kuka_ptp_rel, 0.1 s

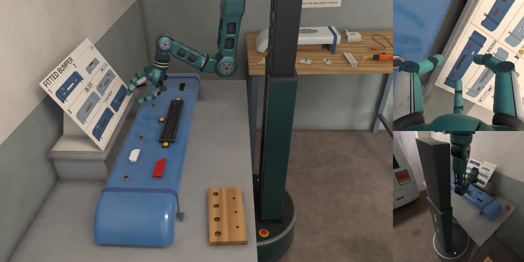R joints -13 0 124 7 -109 6, 481 112 194, 78 23 -58, 60 1 80, 68, tips 0 -43 152, 36 21 152, -36 21 152. Torso joints 776. Base. Camera 72 1341 845, 11 -82 -56, -99 -9 -6

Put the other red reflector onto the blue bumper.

PTP_REL {A1 1.16, A2 -0.48, A3 0.46, A4 -6.41, A5 0.41, A6 -6.77}
GRIP(68.6)
